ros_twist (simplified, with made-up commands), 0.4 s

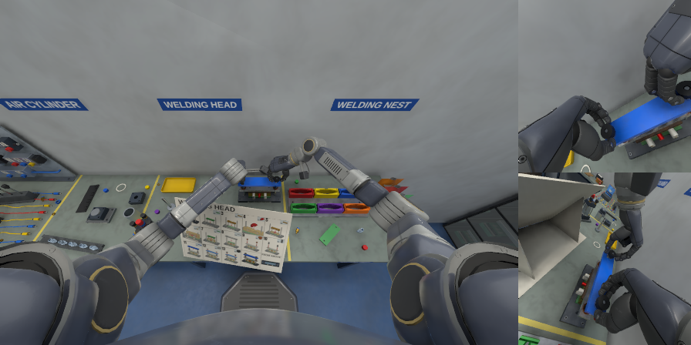R 535 -82 171, 0 -1 -100, 15 99 -1, 25, tips 16 27 124, 24 67 125, 6 68 125, -10 40 59, -22 39 54. L 537 76 173, -1 0 -100, -100 -9 1, 27, tips 16 -25 125, 24 -67 126, 6 -68 126, -10 -40 59, -22 -40 54. Base. Head 0 54. Camera 109 -1 821, 58 0 -82, 0 -100 0

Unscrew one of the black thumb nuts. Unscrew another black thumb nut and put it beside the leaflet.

right_twist: {linear: {x: -0.001, y: 0.002, z: 0.002}, angular: {x: 0.01, y: -0.01, z: -1.74}}
right_gripper: {position: 0.025}
right_thumb: {thumb_x: 0.000, thumb_y: 0.000, thumb_z: 0.000}
right_index: {index_x: 0.000, index_y: 0.000, index_z: 0.000}
right_middle: {middle_x: 0.000, middle_y: 0.000, middle_z: 0.000}
right_ring: {ring_x: 0.000, ring_y: 0.000, ring_z: 0.000}
right_little: {little_x: 0.000, little_y: 0.000, little_z: 0.000}
left_twist: {linear: {x: -0.002, y: 0.001, z: -0.002}, angular: {x: 0.00, y: 0.00, z: -1.73}}
left_gripper: {position: 0.028}
left_thumb: {thumb_x: 0.000, thumb_y: 0.002, thumb_z: 0.000}
left_index: {index_x: 0.000, index_y: -0.002, index_z: 0.000}
left_middle: {middle_x: 0.000, middle_y: 0.000, middle_z: 0.000}
left_ring: {ring_x: 0.000, ring_y: 0.000, ring_z: 0.006}
left_little: {little_x: -0.001, little_y: -0.001, little_z: 0.007}
cmd_vel: {linear: {x: 0.000, y: 0.000}, angular: {z: 0.000}}
head: {pan: 0.00, tilt: 0.00}
